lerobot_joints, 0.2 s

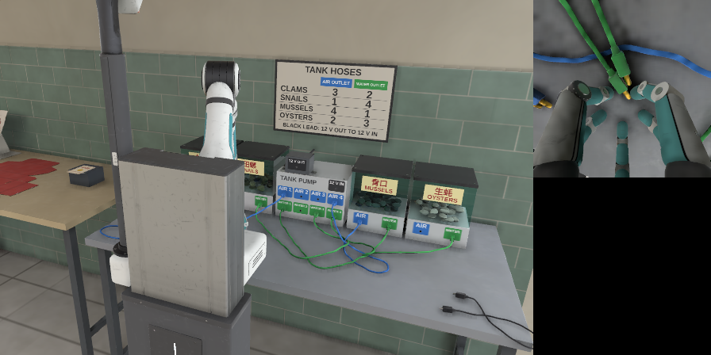R joints -20 24 129 0 26 114, 433 139 15, 0 0 -100, -7 -100 0, 51, tips 0 -33 147, 31 -10 147, 20 27 147, -19 27 147, -31 -10 147. Torso joints 619. Base. Camera -838 -469 751, 88 32 -34, 35 -94 2
{"j1.pos": -20.3, "j2.pos": 24.4, "j3.pos": 129.2, "j4.pos": 0.1, "j5.pos": 26.2, "j6.pos": 114.1, "grip.pos": 32, "thumb_x.pos": 0.0, "thumb_y.pos": -33.3, "thumb_z.pos": 146.6, "index_x.pos": 31.5, "index_y.pos": -10.2, "index_z.pos": 146.8, "middle_x.pos": 19.8, "middle_y.pos": 27.2, "middle_z.pos": 146.7, "ring_x.pos": -18.9, "ring_y.pos": 26.9, "ring_z.pos": 146.7, "little_x.pos": -31.3, "little_y.pos": -10.1, "little_z.pos": 146.7, "t1.pos": 619.5, "forward.pos": 0.0, "left.pos": 0.0, "turn_left.pos": 0.0}

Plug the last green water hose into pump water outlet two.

{"j1.pos": -21.4, "j2.pos": 23.3, "j3.pos": 131.4, "j4.pos": 0.1, "j5.pos": 25.1, "j6.pos": 115.2, "grip.pos": 32, "thumb_x.pos": 0.0, "thumb_y.pos": -33.3, "thumb_z.pos": 146.6, "index_x.pos": 31.3, "index_y.pos": -10.3, "index_z.pos": 146.8, "middle_x.pos": 19.7, "middle_y.pos": 26.8, "middle_z.pos": 146.8, "ring_x.pos": -19.3, "ring_y.pos": 26.9, "ring_z.pos": 146.9, "little_x.pos": -31.5, "little_y.pos": -10.3, "little_z.pos": 146.8, "t1.pos": 619.3, "forward.pos": 0.2, "left.pos": 0.0, "turn_left.pos": 0.0}
